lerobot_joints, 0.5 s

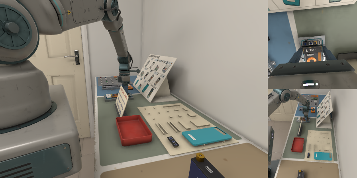R joints -38 66 9 68 -11 47 64, 531 435 32, 0 0 -100, -26 -97 0, 74. Torso joints 599. Base. Camera 148 -350 323, 48 83 -29, 87 -49 1
{"j1.pos": -38.0, "j2.pos": 66.2, "j3.pos": 8.8, "j4.pos": 68.0, "j5.pos": -11.5, "j6.pos": 46.6, "j7.pos": 64.4, "grip.pos": 67, "t1.pos": 599.5, "forward.pos": 0.0, "left.pos": 0.0, "turn_left.pos": 0.0}

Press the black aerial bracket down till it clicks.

{"j1.pos": -37.8, "j2.pos": 65.3, "j3.pos": 9.0, "j4.pos": 68.3, "j5.pos": -11.3, "j6.pos": 47.3, "j7.pos": 64.2, "grip.pos": 67, "t1.pos": 599.5, "forward.pos": 0.1, "left.pos": 0.0, "turn_left.pos": 0.0}
